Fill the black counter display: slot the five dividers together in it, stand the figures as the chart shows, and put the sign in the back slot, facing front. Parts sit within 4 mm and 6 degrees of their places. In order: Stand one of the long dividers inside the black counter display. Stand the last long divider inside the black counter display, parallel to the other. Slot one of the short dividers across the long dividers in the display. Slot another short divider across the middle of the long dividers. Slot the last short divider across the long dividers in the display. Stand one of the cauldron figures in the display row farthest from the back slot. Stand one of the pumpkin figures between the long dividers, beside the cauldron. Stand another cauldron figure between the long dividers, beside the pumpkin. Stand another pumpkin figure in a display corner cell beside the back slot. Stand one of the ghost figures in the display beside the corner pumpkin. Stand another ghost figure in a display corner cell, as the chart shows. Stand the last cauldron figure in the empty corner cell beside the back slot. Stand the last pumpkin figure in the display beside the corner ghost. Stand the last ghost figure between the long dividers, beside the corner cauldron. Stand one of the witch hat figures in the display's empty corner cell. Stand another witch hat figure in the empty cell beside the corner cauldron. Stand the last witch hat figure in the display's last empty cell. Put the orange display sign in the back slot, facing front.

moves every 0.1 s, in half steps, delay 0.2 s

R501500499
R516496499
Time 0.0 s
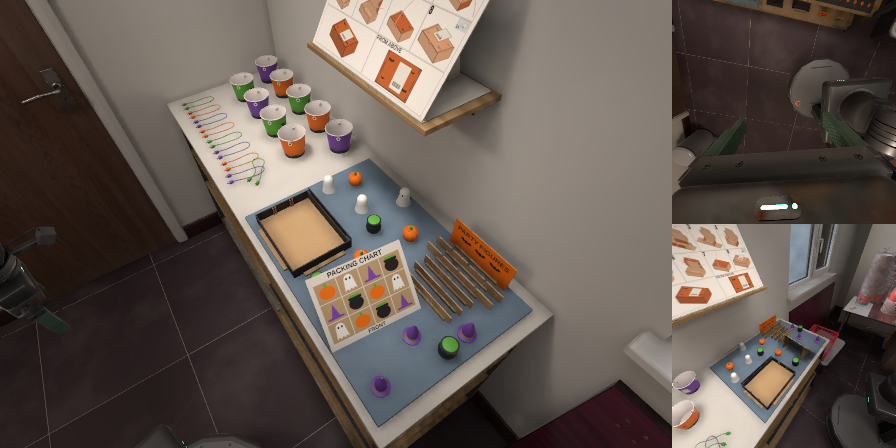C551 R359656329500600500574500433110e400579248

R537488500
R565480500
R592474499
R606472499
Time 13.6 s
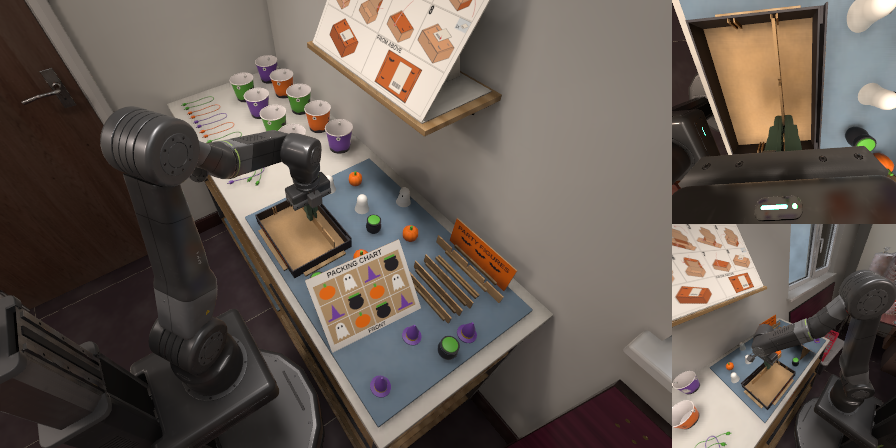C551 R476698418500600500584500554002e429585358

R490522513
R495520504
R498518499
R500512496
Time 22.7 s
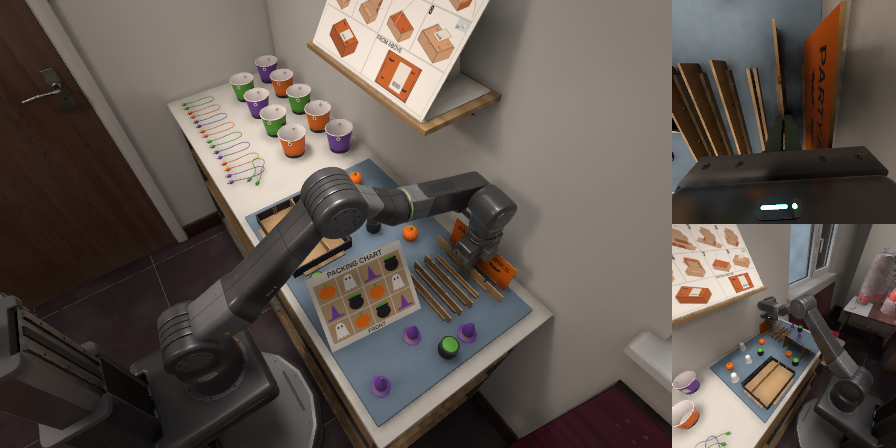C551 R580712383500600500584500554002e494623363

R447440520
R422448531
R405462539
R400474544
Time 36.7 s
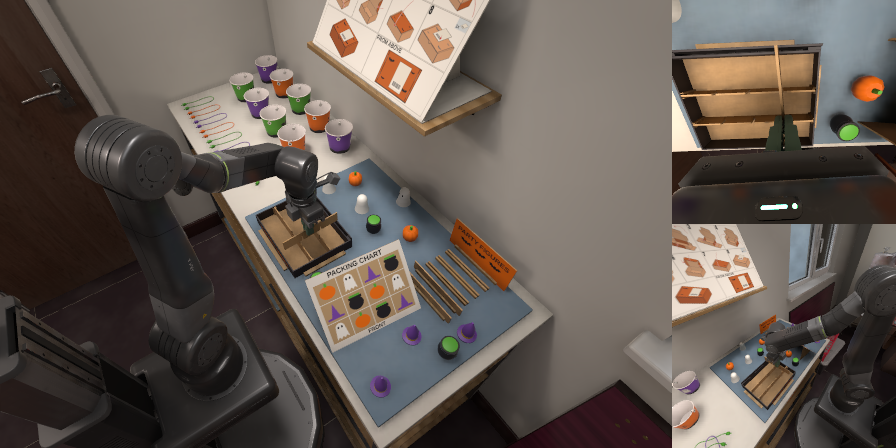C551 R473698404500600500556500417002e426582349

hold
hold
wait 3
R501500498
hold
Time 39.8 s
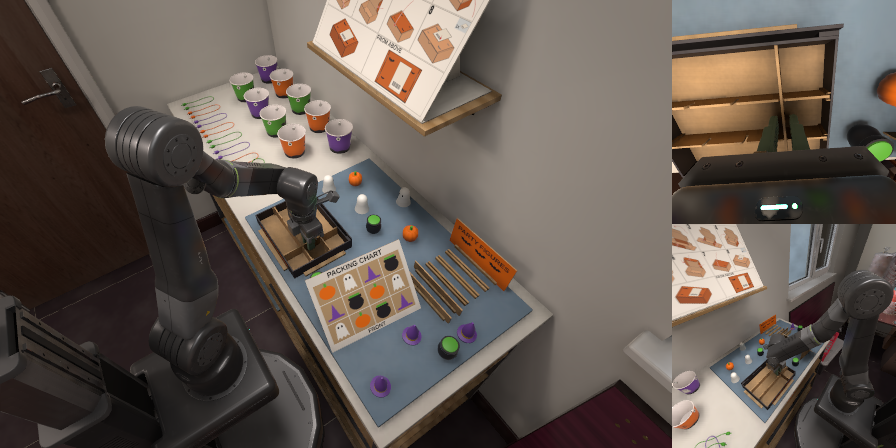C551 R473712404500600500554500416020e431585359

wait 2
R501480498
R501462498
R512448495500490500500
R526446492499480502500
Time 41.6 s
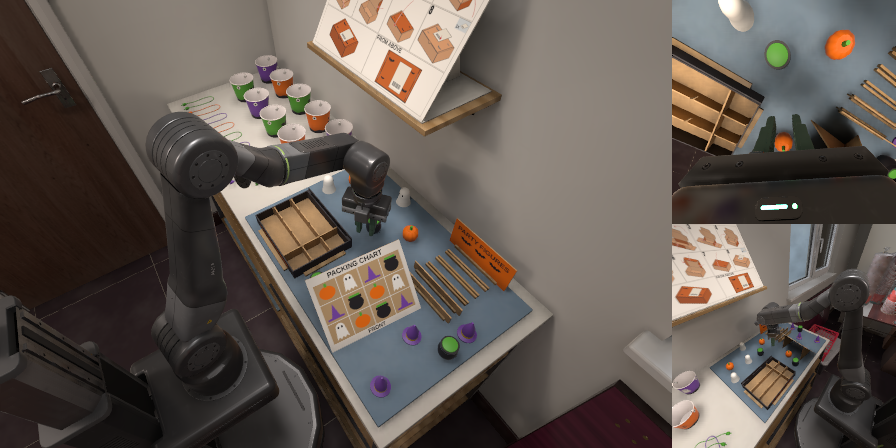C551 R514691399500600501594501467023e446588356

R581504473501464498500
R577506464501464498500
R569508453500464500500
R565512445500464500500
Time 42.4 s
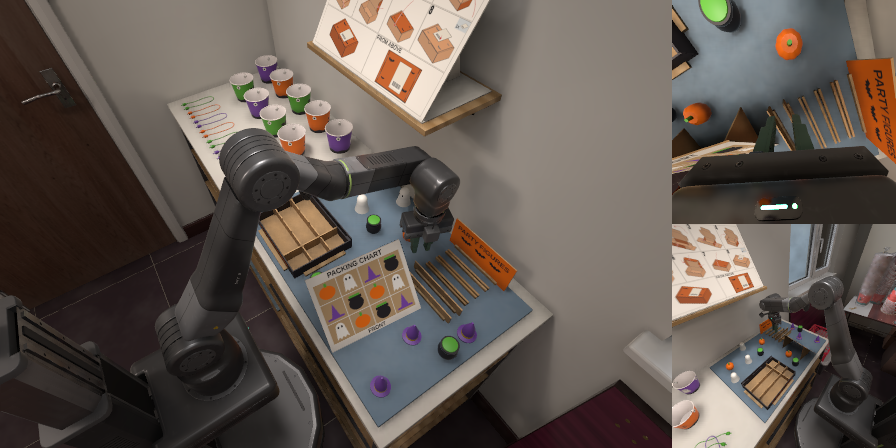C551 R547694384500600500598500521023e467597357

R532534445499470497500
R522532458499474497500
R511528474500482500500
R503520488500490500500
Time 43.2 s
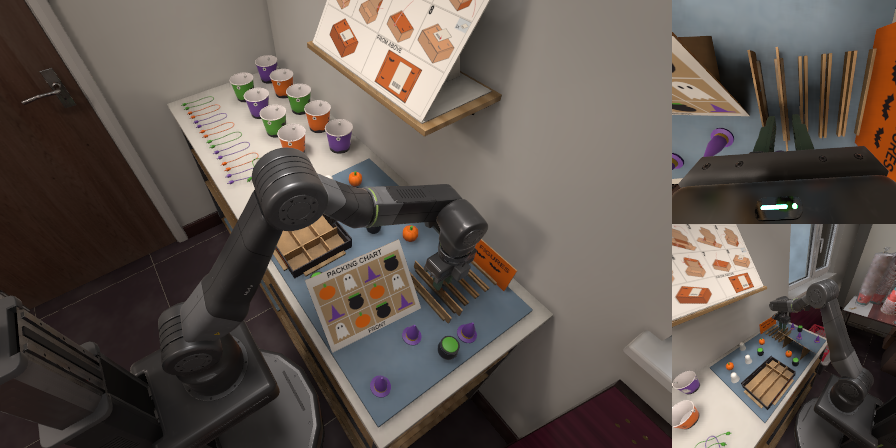C551 R558705367500600500584500554023e478603352

hold
R496498500
R495498501
hold
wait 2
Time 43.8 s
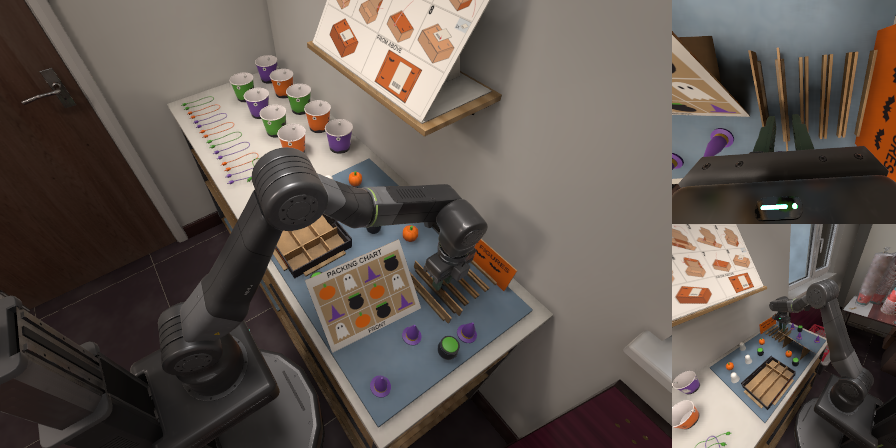C551 R558705367500600500584500554023e478603352

R498506499
R497516501
R497526501
R497530501
R500526500
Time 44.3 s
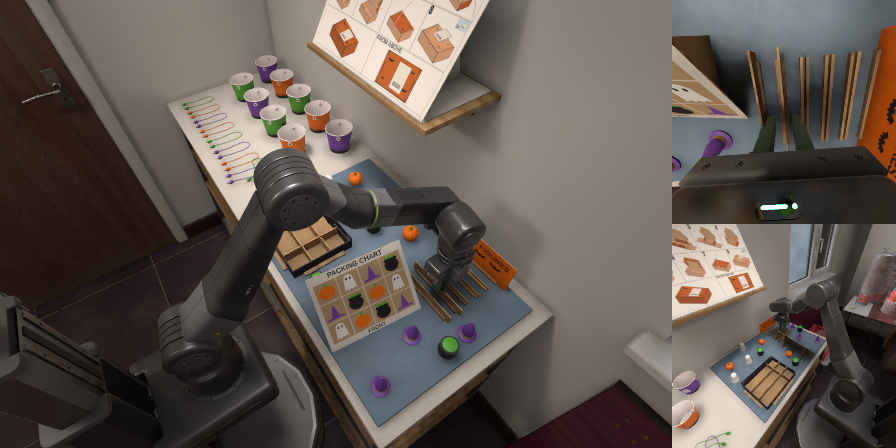C551 R558708367500600500584500554023e478603353

R500516500
hold
hold
R498498499501500498477
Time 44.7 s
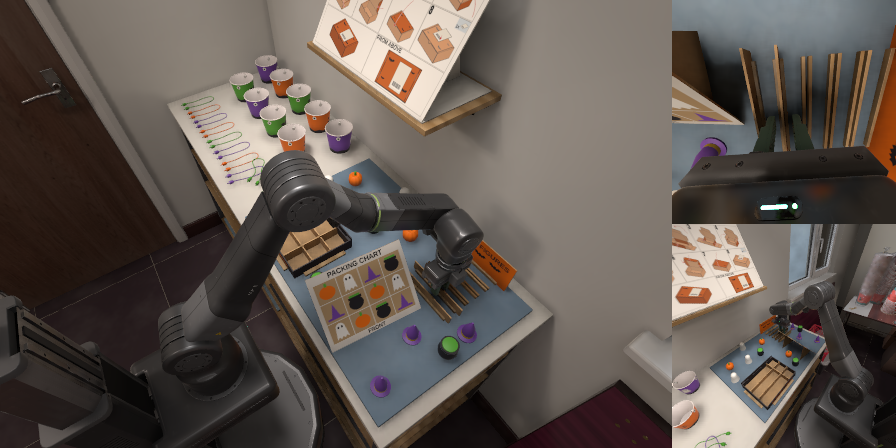C551 R558713367500600500584500554023e480605354

hold
hold
hold
hold
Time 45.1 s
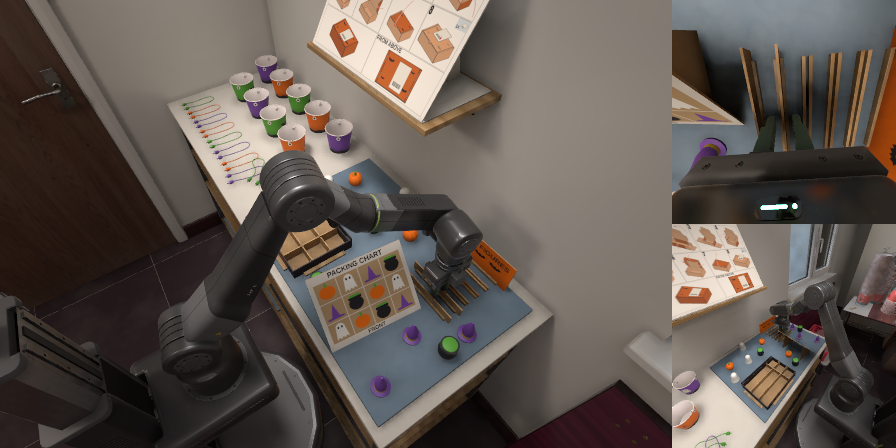C551 R558713367500600501584499554023e480605353

hold
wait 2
R496480502498504499500
R494458506498508499500
R484442528500518500500
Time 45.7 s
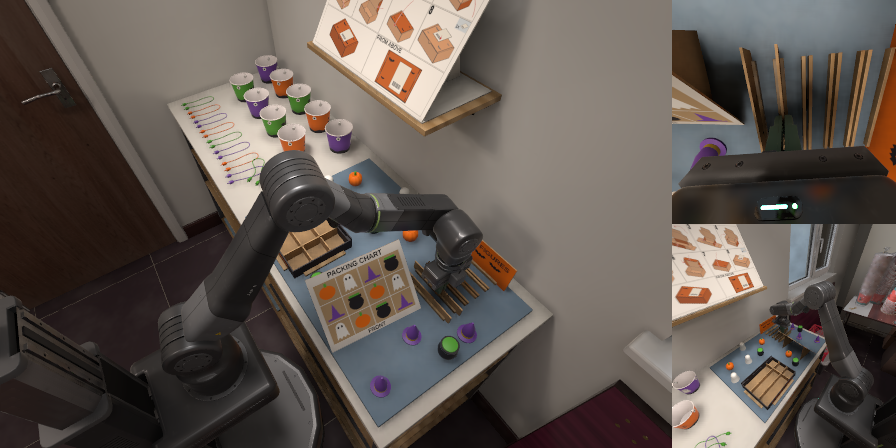C551 R558713367500600501584499554002e480605353

R472442551502528501500
R460450572500534500500
R454458582500538500500
R450468589500538500500
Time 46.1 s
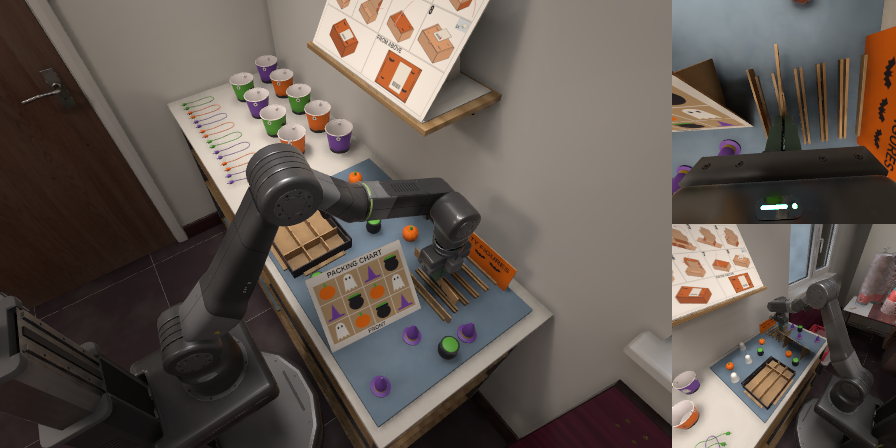C551 R555703373500600500591500543002e475601354

R449476591502538501500
R446482589502540501500
R439486585502540501500
R428492576500538500500
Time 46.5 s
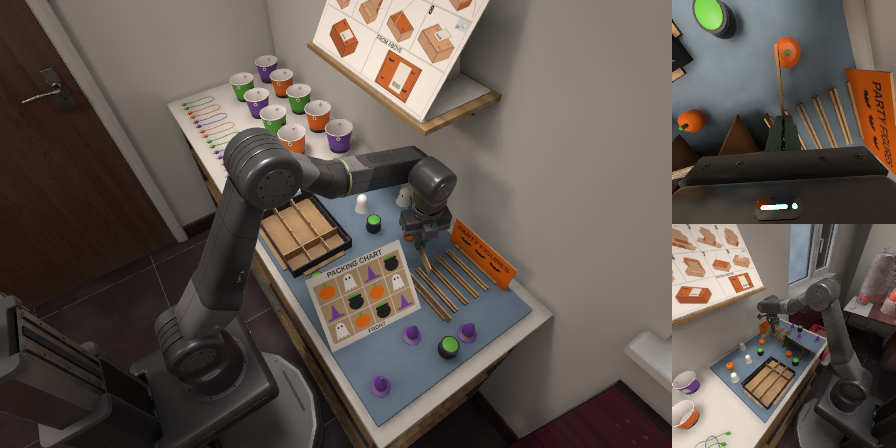C551 R545696392500600500599500516002e466598361

R416496564500538500500
R406498549502538501500
R400498536502540501500
R397500526502540501500
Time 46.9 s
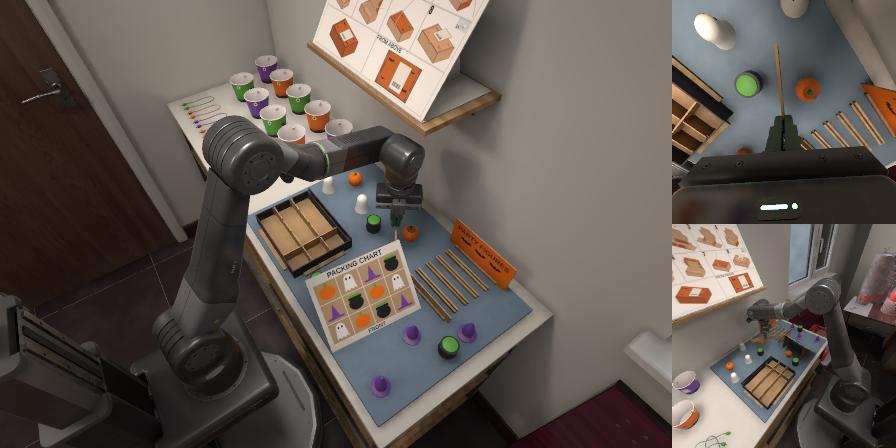C551 R530694409501600500599499486002e458596366

R397500518500538500500
R396500511499538502500
R394500507501538503500
R393502505502540501500
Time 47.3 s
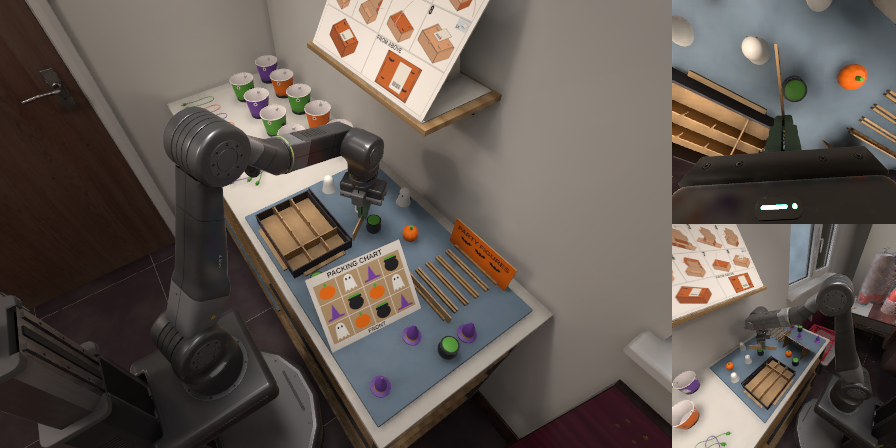C551 R509694415501600500591499458002e445590364

R392504502500540500500
R395506501500538500500
R401508500502536501500
R416510497501532503500
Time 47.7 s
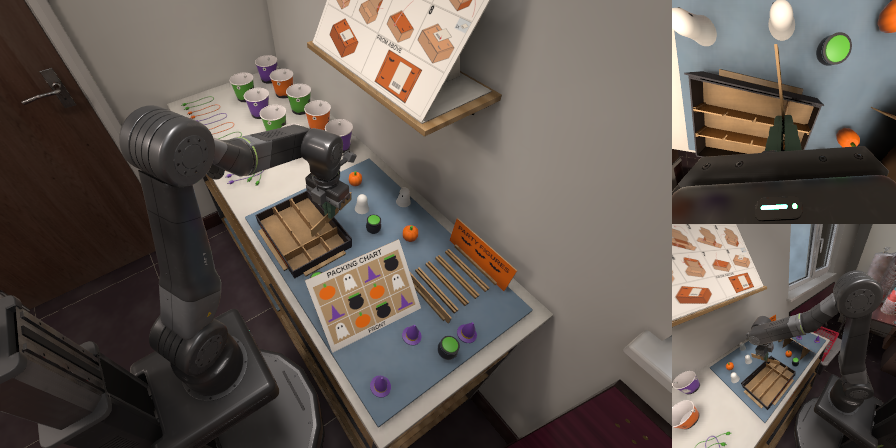C551 R486695417501600500575499434002e433585359

R435514497501526503500
R459516499500516500500
R478514499500510500500
R492508498
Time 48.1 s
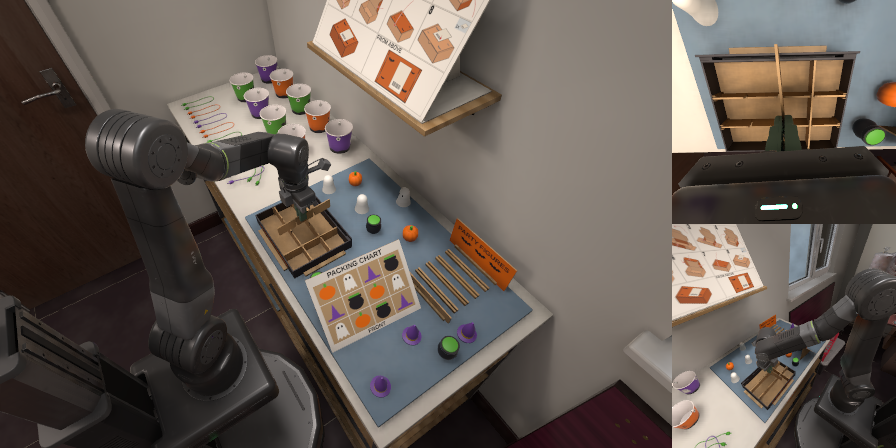C551 R467697417500600500557500418002e426583355

hold
hold
hold
hold
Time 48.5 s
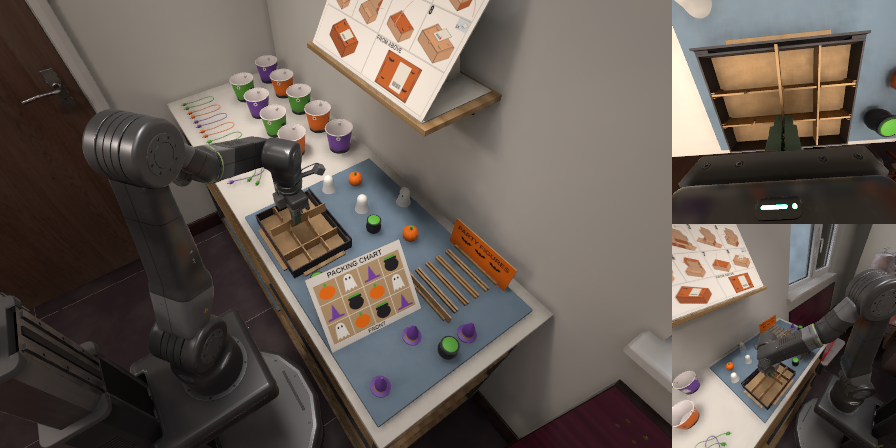C551 R464699417500600500554500416002e425583356

hold
R501500498
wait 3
R501508498502500497500
R501516498505500496500
R501520498
R499518497501500498500
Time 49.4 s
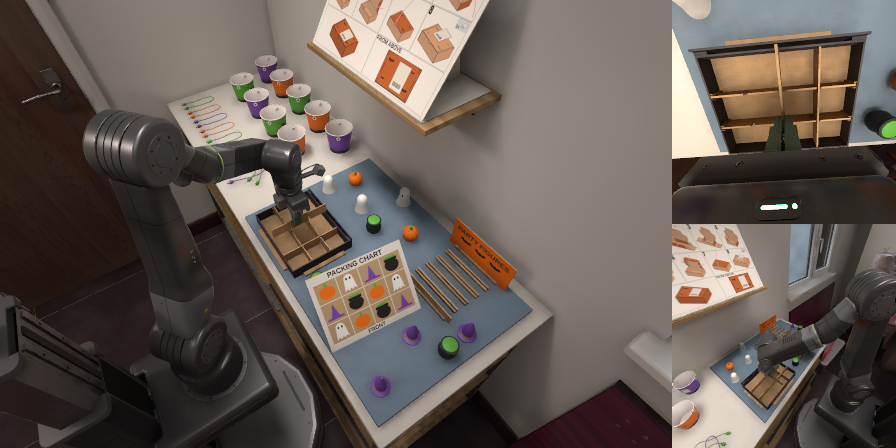C551 R465701417502600501554500416002e425583356

R497512498
R495504497
R498508496499500502500
R499516497498500503500
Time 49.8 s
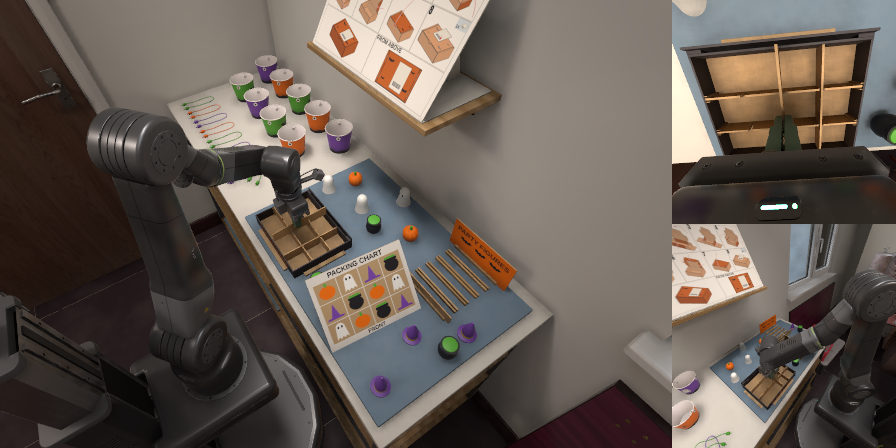C551 R464704417503600502554500416002e425584358

R503524499498500503500
R503528499498500503500
R501526498
R500522500
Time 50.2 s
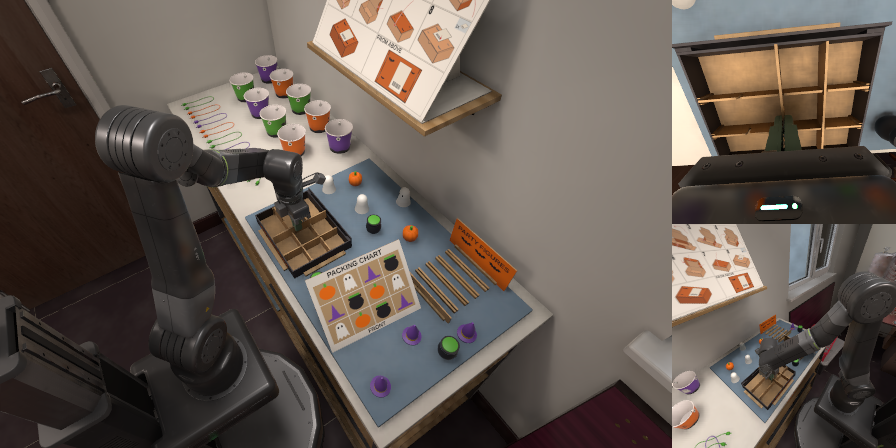C551 R465708417501600500554500416002e426585360

R498512499
hold
hold
hold
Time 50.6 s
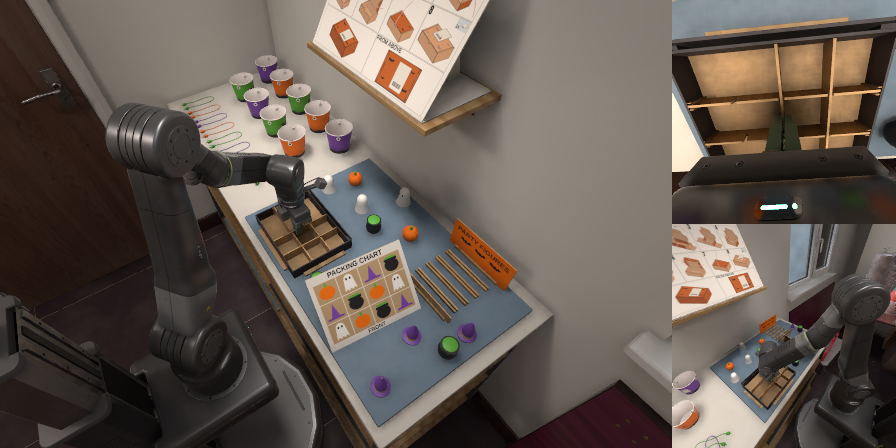C551 R464712417500600500554500416002e428586364

R501500498500500500518
hold
hold
hold
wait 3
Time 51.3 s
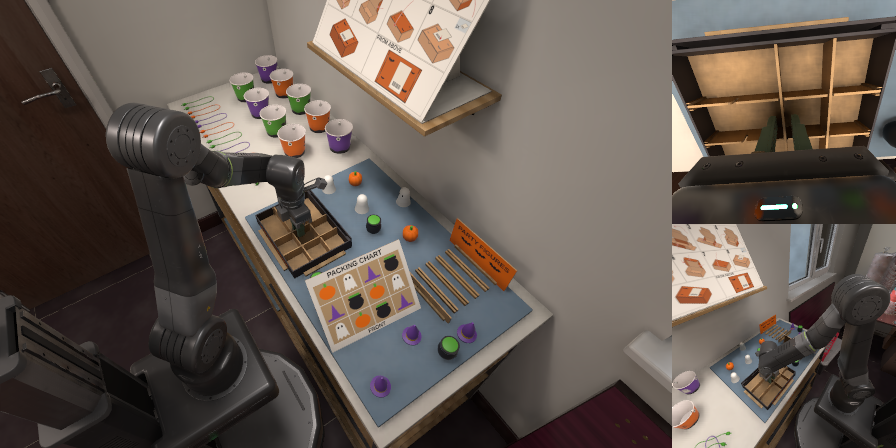C551 R465712417500600500554500416020e428586364

hold
R499480497
R502462497
R509446489500490500500
R519440479500480500500
R537438464500472500500
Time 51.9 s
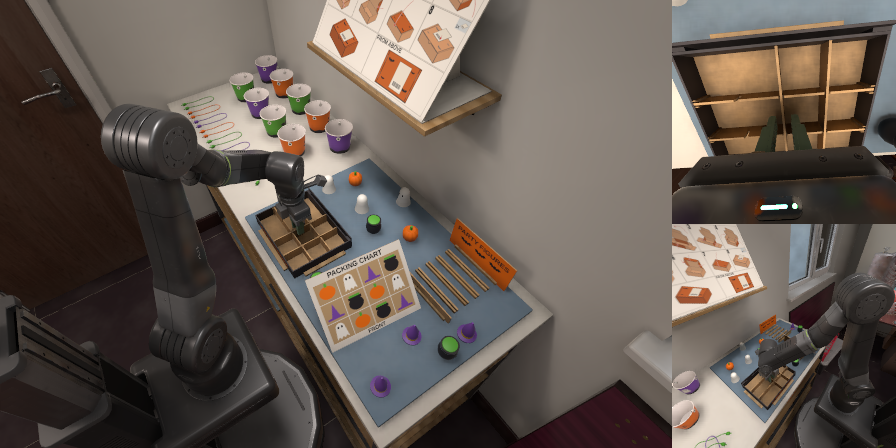C551 R465708416500600500554500416020e427585361

R553442450500468500503
R562448441500464500500
R565452441500464500500
R567456442500464500500
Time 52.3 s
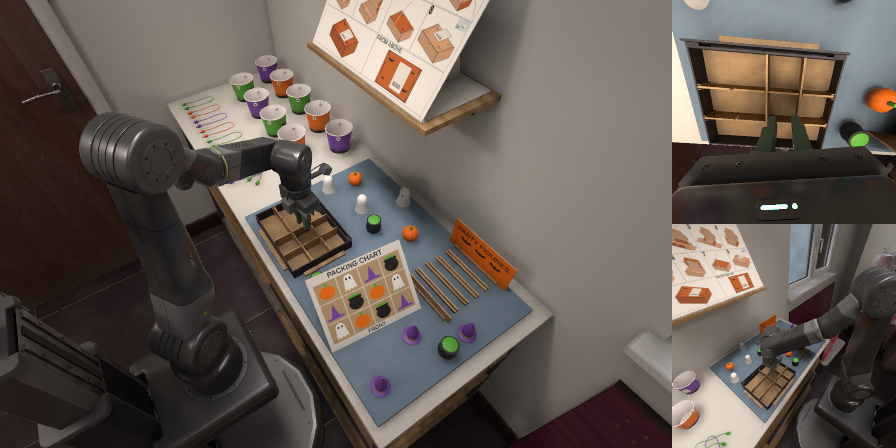C551 R472696409500600500569500427020e426582351

R568460440498464499500
R570462439499464497500
R570464439499464497500
R572468440498462499500
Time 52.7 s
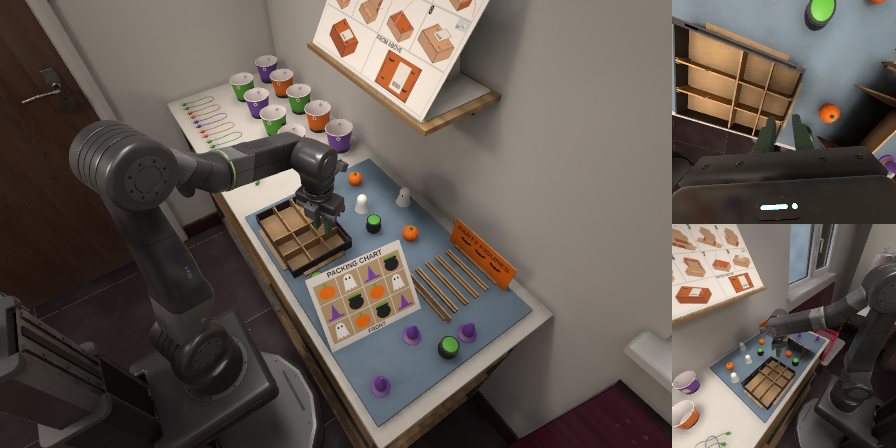C551 R486686397499600500586501449023e427581343

R574472441498462499500
R579480444500464500500
R580486447500464500500
R584500452498464499500
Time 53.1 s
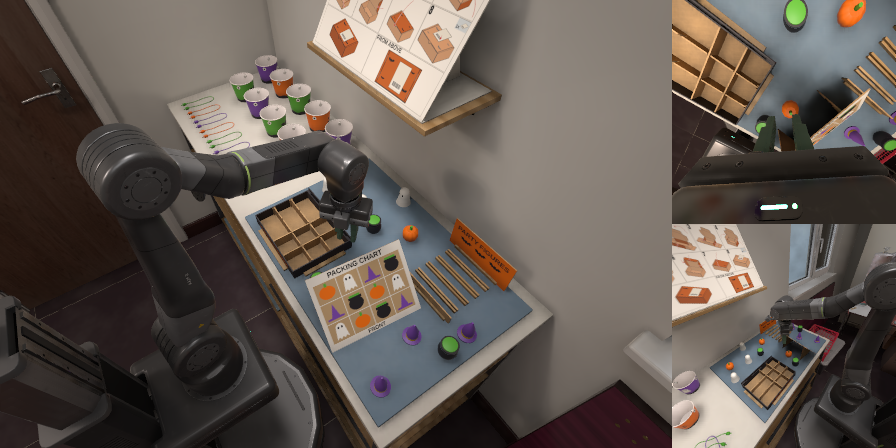C551 R502679384500600500597500474023e430581341

R585512454498464499500
R584526459499464497500
R581538464499464497500
R578548469500464500500
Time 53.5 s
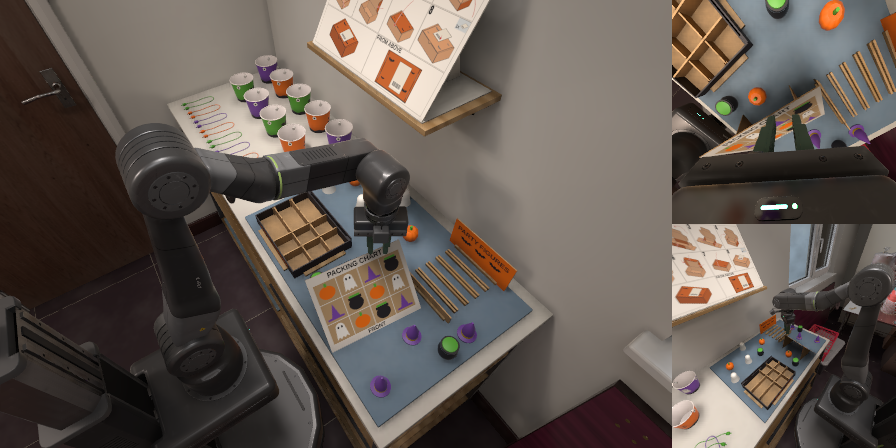C551 R520679373499600500600501501023e441583343

R575556474500464500500
R570560476499464497500
R563562479499464497500
R551560484501468498500
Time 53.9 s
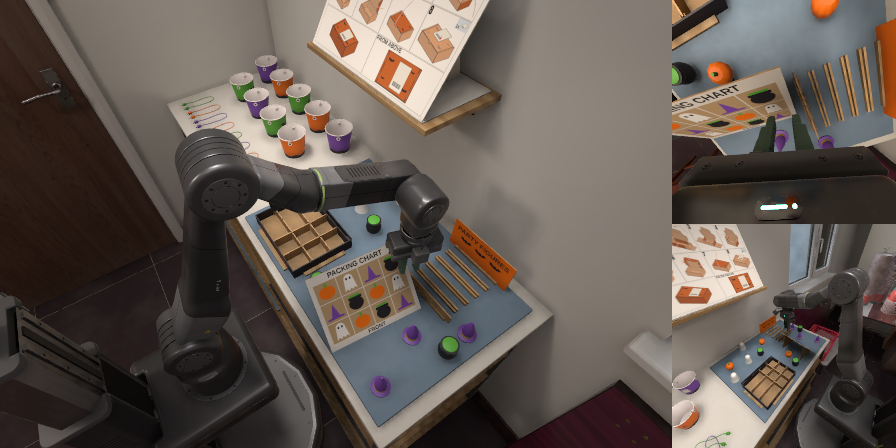C551 R538689366499600500596501527023e457589347

R538556487501474498500
R521540492499482497500
R509524496498490499500
R500510500500494500500
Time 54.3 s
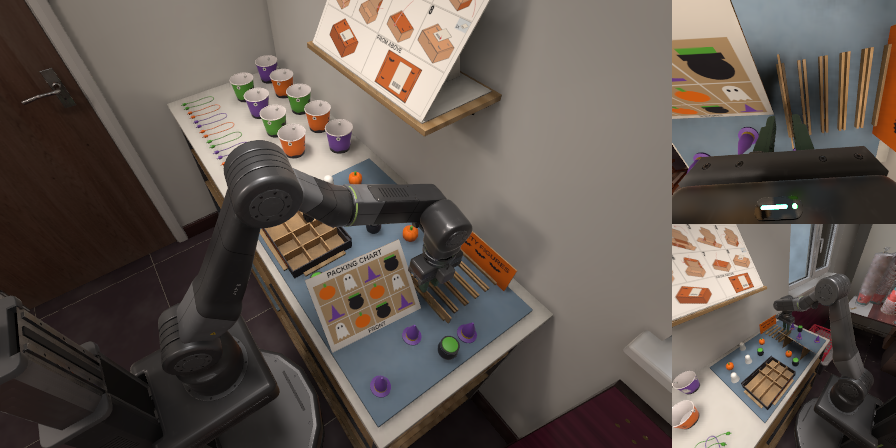C551 R549702362500600501587500549023e470597349

hold
hold
R498498499
hold
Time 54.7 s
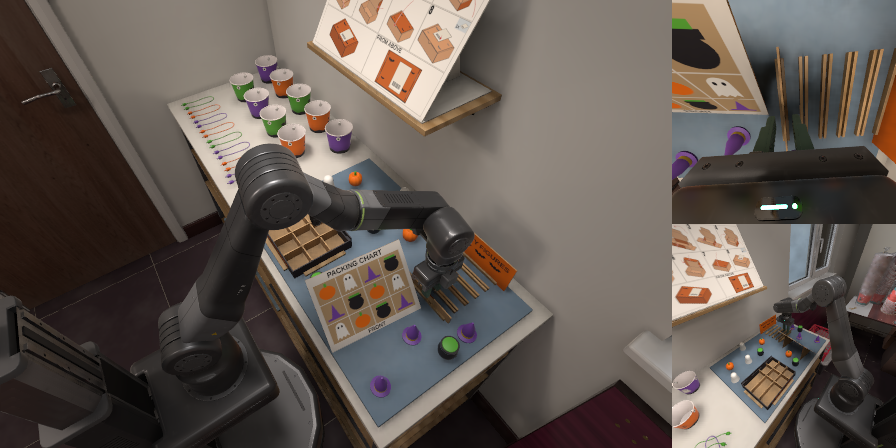C551 R551705362500600500584500554023e472598349

hold
hold
hold
R497498501
R496498502
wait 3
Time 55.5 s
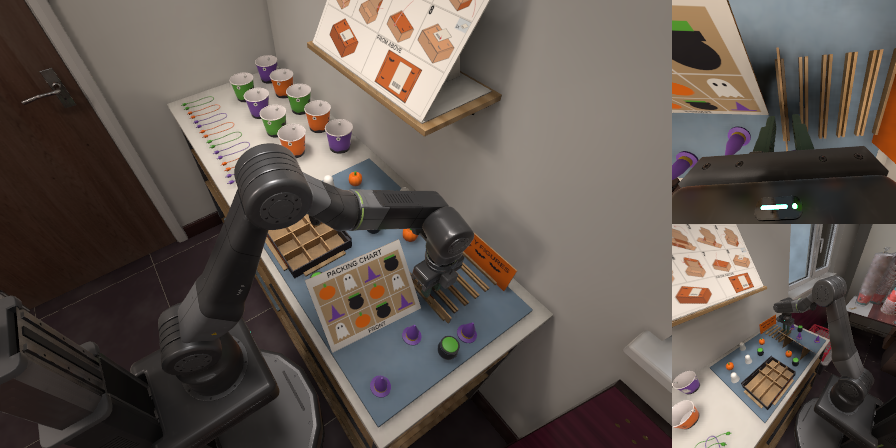C551 R550705362500600500584500554023e472598350

R506502485
R514508471
R523520460
R527530458
R517530471
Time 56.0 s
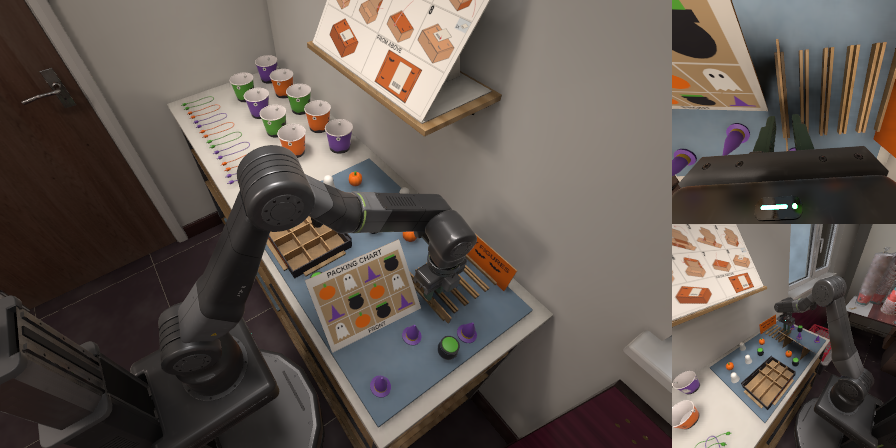C551 R552706359500600500584500554023e474599348

R504524489
R497512498
R497504501
hold
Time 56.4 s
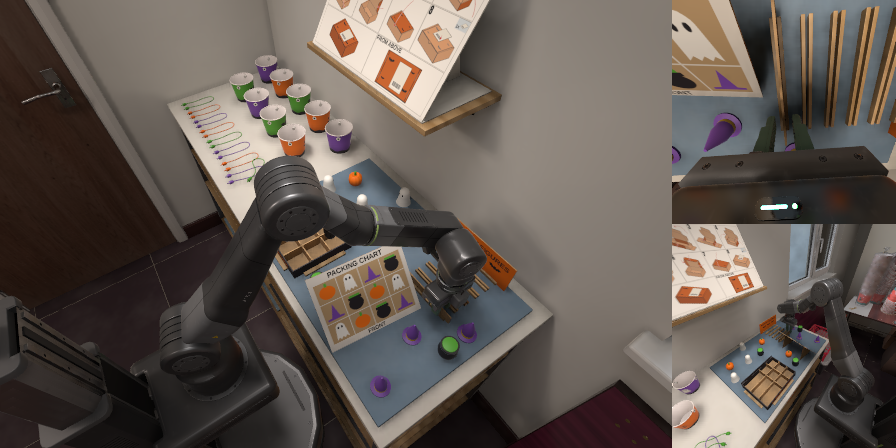C551 R556712353500600500584500554023e479602347

R499498502500500500477
hold
hold
hold
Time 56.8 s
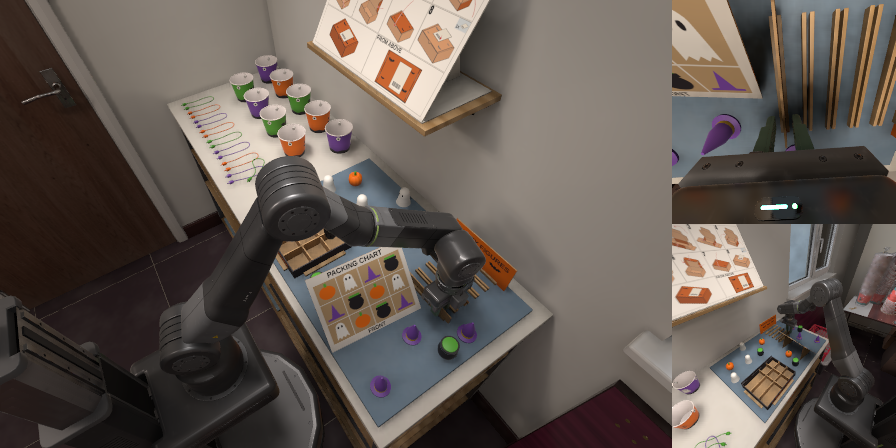C551 R556713353500600500584500554023e479603347

hold
hold
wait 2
R497482501
R494466506500502500500
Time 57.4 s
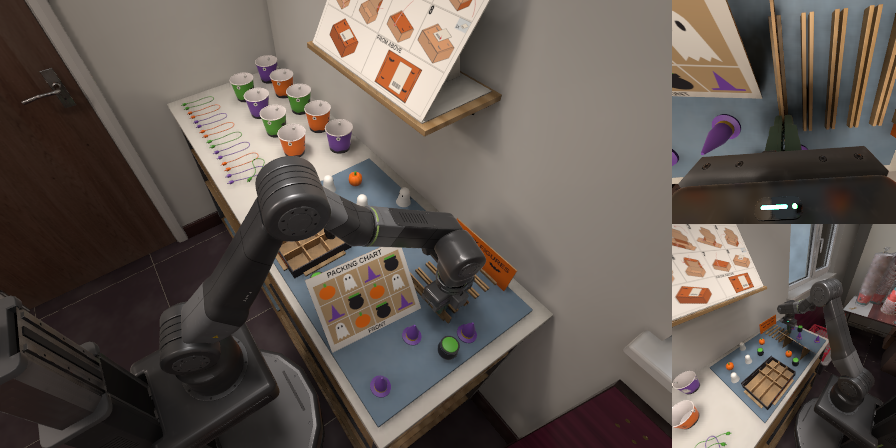C551 R556713353500600500584500554002e479603347

R485458530500508500500
R475460559500514500500
R465462584500524500500
R458466596500532500500
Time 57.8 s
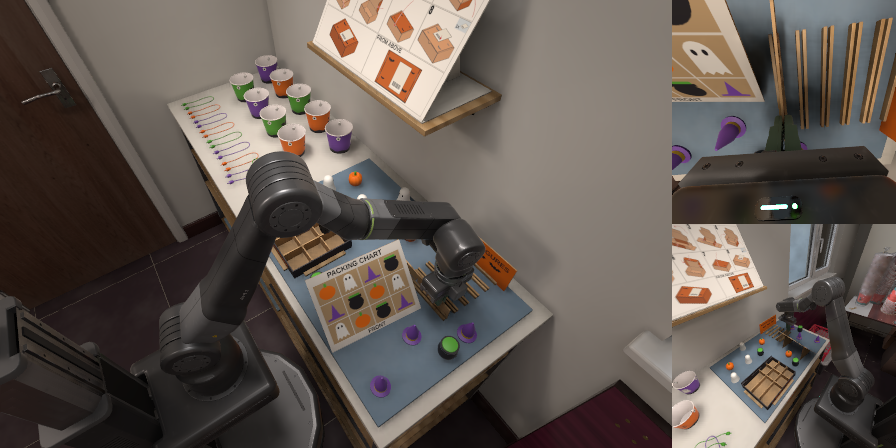C551 R554707358500600500586500550002e476600347

R453472600500536500500
R450476598500538500500
R444478595502538501500
R436478590502538501500
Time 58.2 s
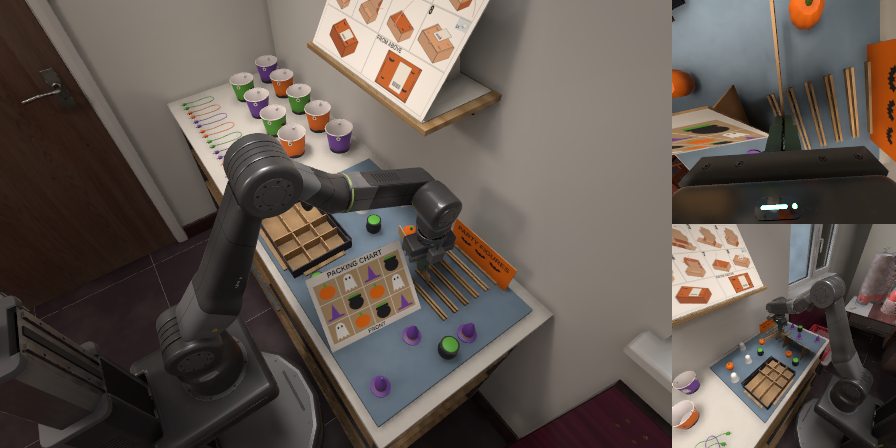C551 R546700378500600500596500529002e468597354

R419480571500538500500
R404486550500538500500
R395490533502538501500
R390496526502538501500
